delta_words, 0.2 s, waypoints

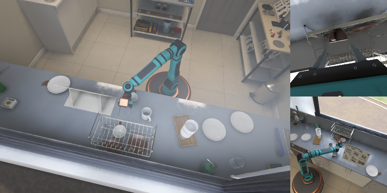R -96 1195 537, -15 35 -93, 99 0 -16, 70. Base. Camera 1329, 5 86 51, 100 -6 0

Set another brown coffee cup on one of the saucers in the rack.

R left 4 down 25 near 19 B500500500
